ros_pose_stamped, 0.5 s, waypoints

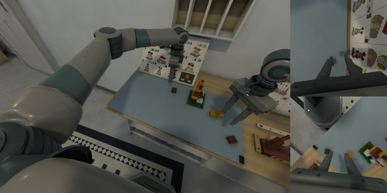R 529 -176 133, 0 0 -100, 77 64 0, 48. L 742 142 77, 0 -1 -100, 99 13 0, 48. Camera 127 33 577, 59 29 -75, 43 -90 0
right_pose: {position: {x: 0.5292, y: -0.1757, z: 0.1328}, orientation: {x: 0.426, y: 0.905, z: 0.001, w: 0.002}}
right_gripper: {position: 0.0483}
left_pose: {position: {x: 0.7416, y: 0.1417, z: 0.0773}, orientation: {x: 0.661, y: 0.751, z: -0.004, w: 0.002}}
left_gripper: {position: 0.0484}

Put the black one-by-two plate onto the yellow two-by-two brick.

right_pose: {position: {x: 0.4280, y: -0.2765, z: 0.0584}, orientation: {x: 0.696, y: 0.718, z: -0.003, w: -0.002}}
left_pose: {position: {x: 0.7413, y: 0.1412, z: 0.0777}, orientation: {x: 0.661, y: 0.751, z: -0.003, w: 0.002}}
